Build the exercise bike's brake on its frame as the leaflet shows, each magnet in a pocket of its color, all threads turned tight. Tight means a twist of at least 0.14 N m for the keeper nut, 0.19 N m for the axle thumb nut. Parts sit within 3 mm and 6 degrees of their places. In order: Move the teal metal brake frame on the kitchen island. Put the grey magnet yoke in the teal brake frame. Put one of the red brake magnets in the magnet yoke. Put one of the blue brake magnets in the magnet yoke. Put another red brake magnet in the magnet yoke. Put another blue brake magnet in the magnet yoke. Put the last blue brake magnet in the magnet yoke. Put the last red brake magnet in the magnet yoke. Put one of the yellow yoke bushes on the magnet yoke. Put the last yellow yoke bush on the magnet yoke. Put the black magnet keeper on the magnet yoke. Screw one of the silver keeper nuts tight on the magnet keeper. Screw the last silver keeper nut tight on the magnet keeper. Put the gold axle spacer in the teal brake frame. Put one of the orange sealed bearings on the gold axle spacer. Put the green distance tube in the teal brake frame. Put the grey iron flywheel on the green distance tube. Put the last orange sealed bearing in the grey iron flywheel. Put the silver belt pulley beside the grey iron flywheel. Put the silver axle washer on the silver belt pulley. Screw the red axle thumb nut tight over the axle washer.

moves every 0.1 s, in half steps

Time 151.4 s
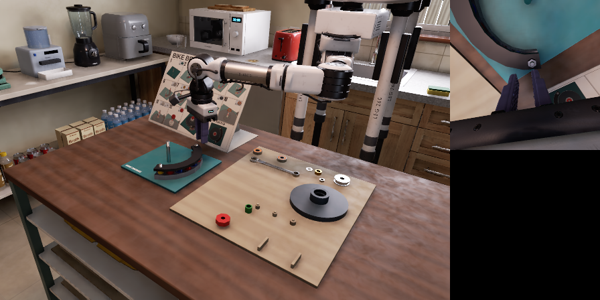C528 R486616485500600500441500581022e573558461

R591502472500418500500
R598502469500410500500
R601504467502406499500
R601508467502404499500
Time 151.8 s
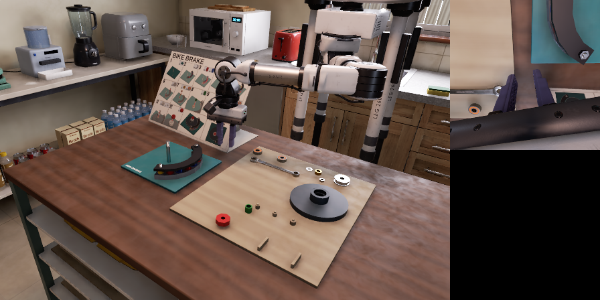C528 R506616478500600500405500531027e594556457

R601512467501404497500
R604514468499406498500
R604514468500406500500e610502516
R602514469500406500500e607504522
